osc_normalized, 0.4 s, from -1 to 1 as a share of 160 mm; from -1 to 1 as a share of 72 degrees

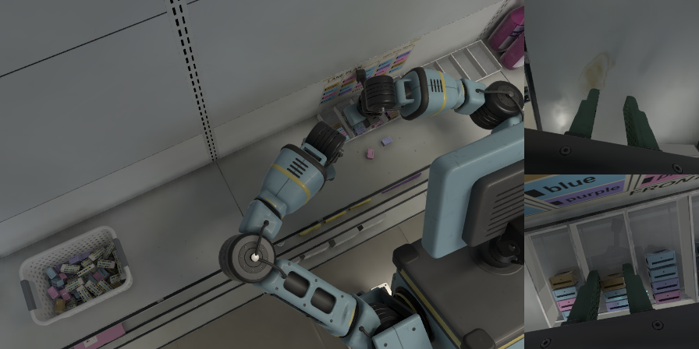R 559 -11 1018, 16 0 -99, 2 -100 0, 28. L 464 179 1052, 1 0 -100, 99 -16 1, 31. Base. Camera 177 485 2136, 30 -16 -94, -44 -90 1

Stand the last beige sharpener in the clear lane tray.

[0.000, 0.000, 0.000, 0.000, 0.000, 0.000, 0.22, 0.000, 0.000, 0.000, 0.000, 0.000, 0.000, 0.44, 0.000, 0.000, 0.000]
